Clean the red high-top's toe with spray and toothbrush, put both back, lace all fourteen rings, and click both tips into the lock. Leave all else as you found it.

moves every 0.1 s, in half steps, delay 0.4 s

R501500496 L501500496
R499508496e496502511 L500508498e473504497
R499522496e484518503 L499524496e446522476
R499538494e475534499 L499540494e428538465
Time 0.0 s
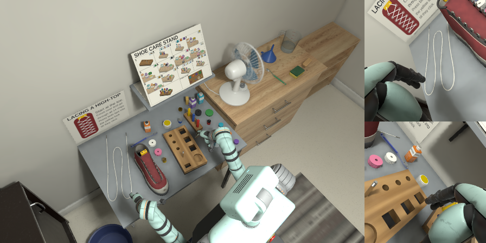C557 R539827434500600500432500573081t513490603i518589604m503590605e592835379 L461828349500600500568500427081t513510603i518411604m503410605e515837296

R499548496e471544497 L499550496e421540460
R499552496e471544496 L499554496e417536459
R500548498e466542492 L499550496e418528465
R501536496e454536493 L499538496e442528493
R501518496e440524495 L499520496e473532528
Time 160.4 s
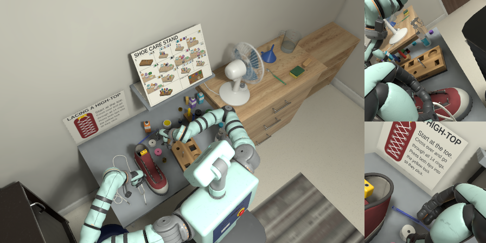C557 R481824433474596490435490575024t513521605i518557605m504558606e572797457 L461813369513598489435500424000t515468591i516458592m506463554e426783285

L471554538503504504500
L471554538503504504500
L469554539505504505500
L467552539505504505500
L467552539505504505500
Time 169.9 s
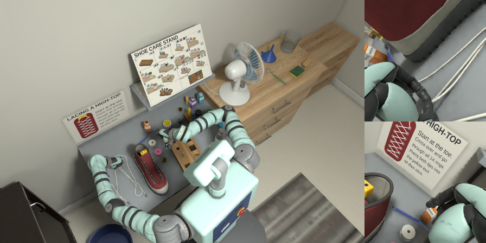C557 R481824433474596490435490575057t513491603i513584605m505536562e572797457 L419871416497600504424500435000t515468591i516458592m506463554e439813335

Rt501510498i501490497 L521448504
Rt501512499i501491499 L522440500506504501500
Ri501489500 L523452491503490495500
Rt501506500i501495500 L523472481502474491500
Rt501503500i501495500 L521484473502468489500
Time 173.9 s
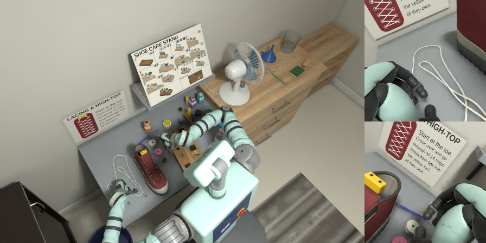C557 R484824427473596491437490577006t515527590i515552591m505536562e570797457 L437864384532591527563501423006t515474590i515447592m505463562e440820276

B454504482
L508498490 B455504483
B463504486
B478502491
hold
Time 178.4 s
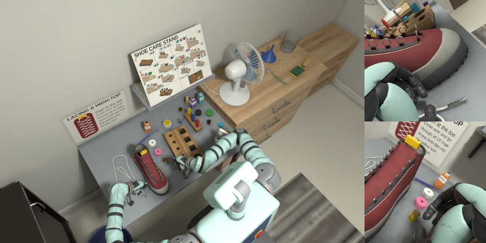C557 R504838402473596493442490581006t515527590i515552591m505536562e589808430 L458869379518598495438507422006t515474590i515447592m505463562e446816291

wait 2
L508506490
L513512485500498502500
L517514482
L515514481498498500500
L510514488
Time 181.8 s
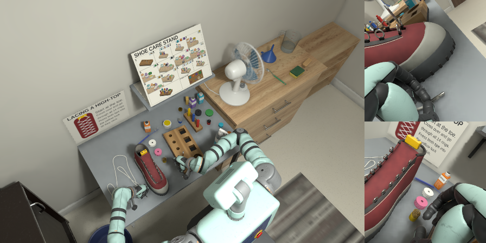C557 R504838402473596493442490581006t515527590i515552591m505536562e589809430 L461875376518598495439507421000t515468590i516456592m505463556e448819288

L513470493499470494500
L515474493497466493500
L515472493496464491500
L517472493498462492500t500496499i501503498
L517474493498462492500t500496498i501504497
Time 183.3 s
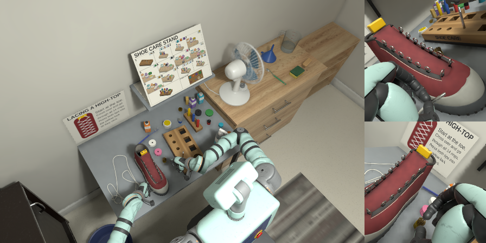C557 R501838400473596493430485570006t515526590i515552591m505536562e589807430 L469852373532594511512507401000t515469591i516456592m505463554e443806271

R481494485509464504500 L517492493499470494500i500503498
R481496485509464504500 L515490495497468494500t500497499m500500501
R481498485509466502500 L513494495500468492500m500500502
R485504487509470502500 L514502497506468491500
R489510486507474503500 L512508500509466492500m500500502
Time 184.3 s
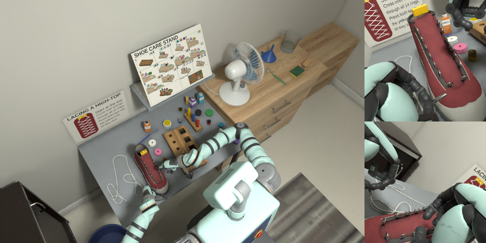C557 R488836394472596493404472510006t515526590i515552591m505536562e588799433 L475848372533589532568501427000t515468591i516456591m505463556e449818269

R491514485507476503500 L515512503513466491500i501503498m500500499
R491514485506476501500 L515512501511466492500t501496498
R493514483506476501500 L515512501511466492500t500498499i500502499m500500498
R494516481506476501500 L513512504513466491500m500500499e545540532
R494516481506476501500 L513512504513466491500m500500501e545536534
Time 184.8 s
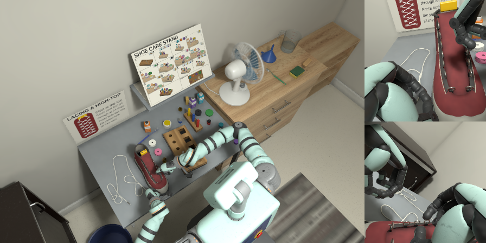C557 R485839391471595493405470487006t515526590i515552591m505536562e585798433 L477851374527581552589501454000t515467590i516458591m506463557e461834270

R494514481506478501500 L513514504511466492500e552536535
R496514478504478501500 L515514503511466492500t501498499e566536536
R497514474504476501500 L515512503513466491500t501499499e584538535
R498514480506478501500e456462484 L511512506513466491500i500501499e593534537
R497518486504486501500e464488485 L506516509511466492500m500500501
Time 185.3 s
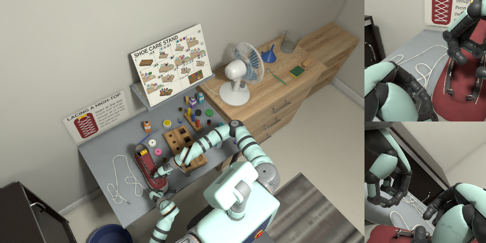C557 R481843388471595492412471464006t515526590i515552591m505536562e580792432 L479853375514573567599495485000t514467590i516458591m506463555e477847274

R498524490502492502500e473508485 L501518514511466492500
R499530494e484536489 L495520517511468492500
R501524494 L497516515509476494500
L501508506504488497500
R508502486 L502502500
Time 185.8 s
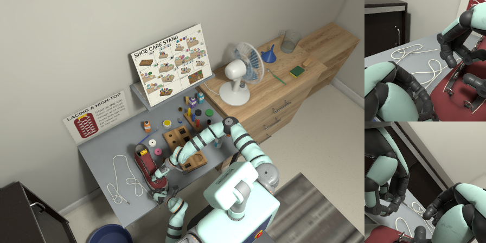C557 R478847386471595491421471446006t515526590i515552591m505536562e571782430 L481856378496564576598486517000t515467590i516458591m506463557e501857279

hold
Li500502500
hold
Lt500498499
R506498489 L502502498
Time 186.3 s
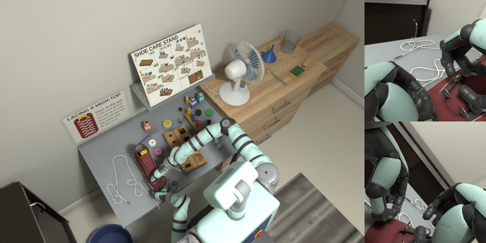C557 R476851388471595490422471445006t515526590i515552591m505536562e569783429 L480859381485561578592480533000t515467590i516457591m506463557e508858284

L500502498
R506498487
hold
R506500487
hold
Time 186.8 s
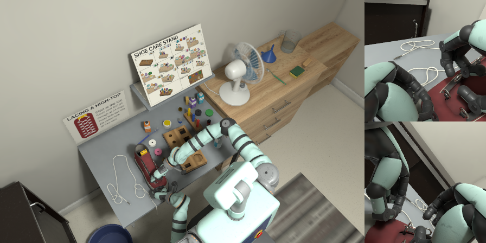C557 R476851388472595490422471445006t515526590i515552591m505536562e569783429 L480859381485560578592480533000t515467590i516458591m506463557e508858284

hold
hold
hold
hold
hold
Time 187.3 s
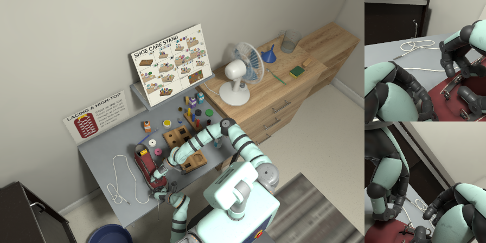C557 R476852388472595490422471445006t515526590i515552591m505536562e569784428 L479859381485560578592480533000t515467590i516458591m506463557e508858284

hold
hold
hold
hold
hold
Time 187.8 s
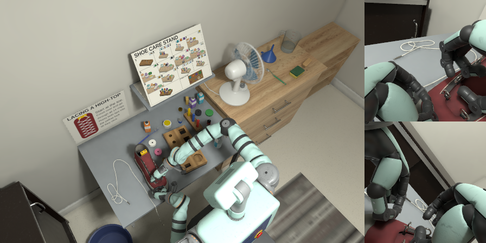C557 R476852388472595490422471445006t515526590i515552591m505536562e569784428 L479859381485560578592480533000t515467590i516458591m506463557e508858284

hold
hold
hold
hold
hold
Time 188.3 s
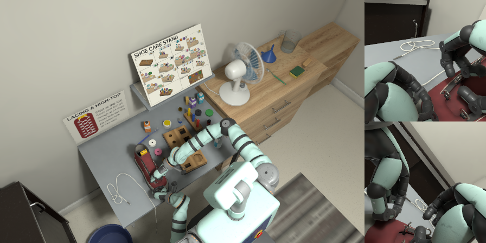C557 R476852388472595490422471445006t515526590i515552591m505536562e569784428 L479859381485560578592480533000t515467590i516458591m506463557e508858284

hold
hold
hold
hold
hold
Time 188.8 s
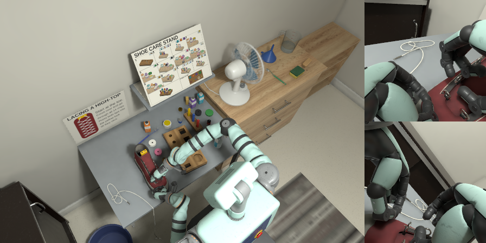C557 R476852388472595490422471445006t515526590i515552591m505536562e569784428 L479859381485560578592480533000t515467590i516458591m506463557e508858284

hold
hold
hold
hold
hold
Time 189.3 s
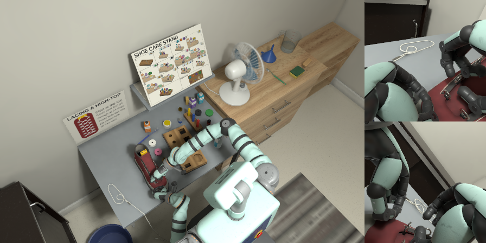C557 R476852388472595490422471445006t515526590i515552591m505536562e569784428 L479859381485560578592480533000t515467590i516458591m506463557e508858284

hold
hold
hold
hold
hold
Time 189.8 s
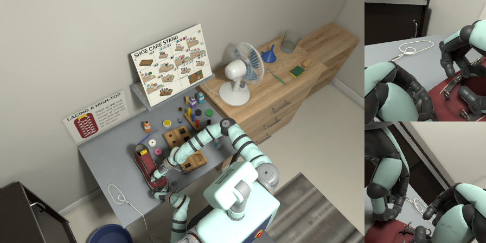C557 R476852388472595490422471445006t515526590i515552591m505536562e569784428 L479859381485560578592480533000t515467590i516458591m506463557e508858284

hold
hold
hold
hold
hold
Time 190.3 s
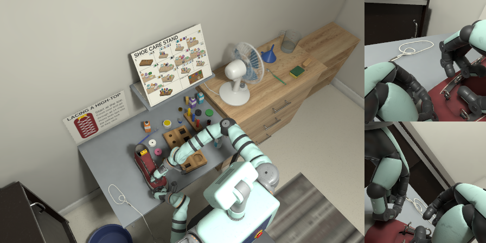C557 R476852388472595490422471445006t515526590i515552591m505536562e569784428 L479859381485560578592480533000t515467590i516458591m506463557e508858284

hold
hold
hold
hold
hold
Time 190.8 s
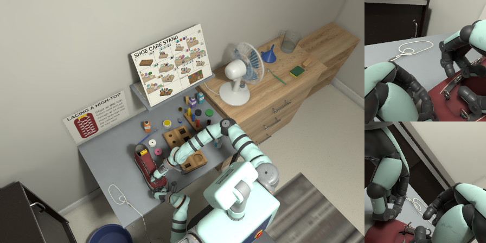C557 R476852388472595490422471445006t515526590i515552591m505536562e569784428 L479859381485560578592480533000t515467590i516458591m506463557e508858284

hold
hold
hold
hold
hold
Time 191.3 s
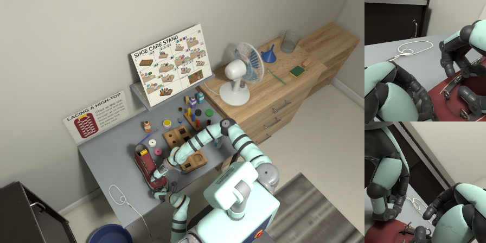C557 R476852388472595490422471445006t515526590i515552591m505536562e569784428 L479859381485560578592480533000t515467590i516458591m506463557e508858284

hold
hold
hold
hold
hold
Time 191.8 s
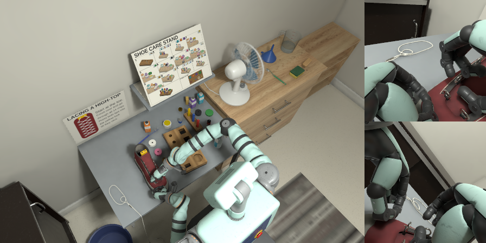C557 R476852388472595490422471445006t515526590i515552591m505536562e569784428 L479859381485560578592480533000t515467590i516458591m506463557e508858284

hold
hold
hold
hold
hold
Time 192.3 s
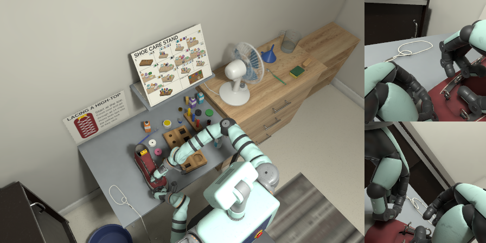C557 R476852388472595490422471445006t515526590i515552591m505536562e569784428 L479859381485560578592480533000t515467590i516458591m506463557e508858284

hold
hold
hold
hold
hold
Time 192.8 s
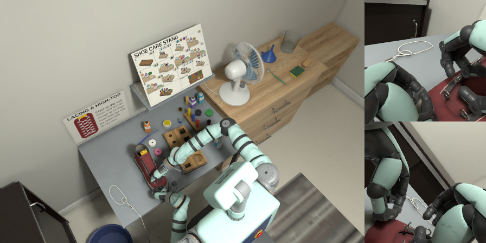C557 R476852388472595490422471445006t515526590i515552591m505536562e569784428 L479859381485560578592480533000t515467590i516458591m506463557e508858284

hold
hold
hold
hold
hold
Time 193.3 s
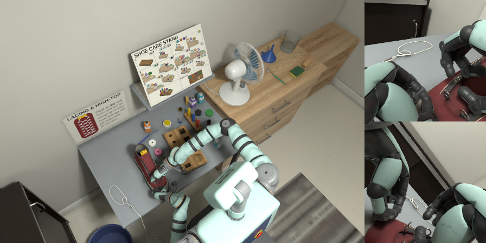C557 R476852388472595490422471445006t515526590i515552591m505536562e569784428 L479859381485560578592480533000t515467590i516458591m506463557e508858284

hold
hold
hold
hold
hold
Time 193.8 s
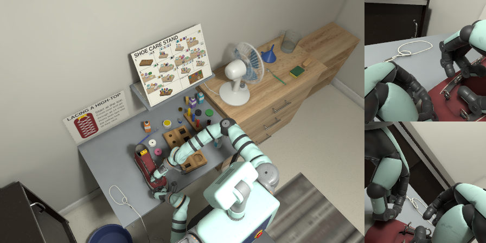C557 R476852388472595490422471445006t515526590i515552591m505536562e569784428 L479859381485560578592480533000t515467590i516458591m506463557e508858284

hold
hold
hold
hold
hold
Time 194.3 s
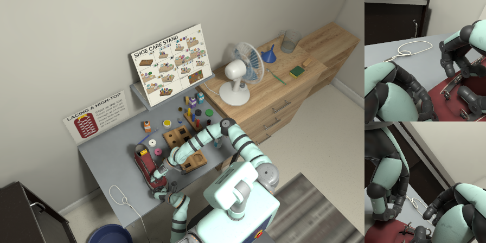C557 R476852388472595490422471445006t515526590i515552591m505536562e569784428 L479859381485560578592480533000t515467590i516458591m506463557e508858284

hold
hold
hold
hold
hold
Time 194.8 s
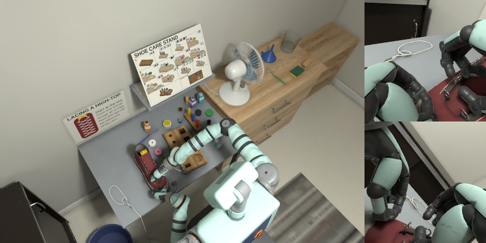C557 R476852388472595490422471445006t515526590i515552591m505536562e569784428 L479859381485560578592480533000t515467590i516458591m506463557e508858284

hold
hold
hold
hold
hold
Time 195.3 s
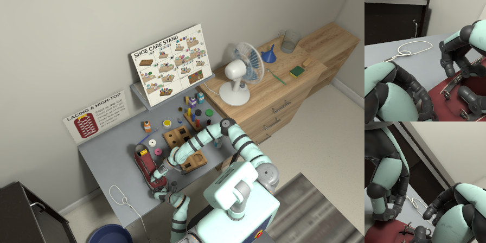C557 R476852388472595490422471445006t515526590i515552591m505536562e569784428 L479859381485560578592480533000t515467590i516458591m506463557e508858284

hold
hold
hold
hold
hold
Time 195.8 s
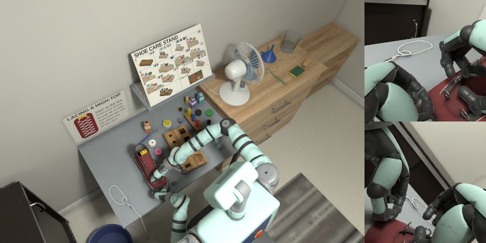C557 R476852388472595490422471445006t515526590i515552591m505536562e569784428 L479859381485560578592480533000t515467590i516458591m506463557e508858284

hold
hold
hold
hold
L494488479489498498500
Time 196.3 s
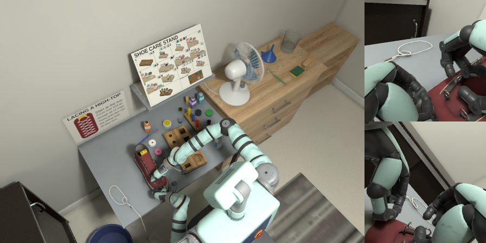C557 R476852388472595490422471445006t515526590i515552591m505536562e569784428 L479859381485560578592480533000t515467590i516458591m506463557e508858284

L482478459477494496500t500501500i500497500m500500501
L475490456470492494500t500507502i499491500m500501503
L472506459466490494500t500510502i499487500m500501503
L470514459464490495500t500509501m500501503e508496549
L468518459464490493500i499494500m500499503e491494547
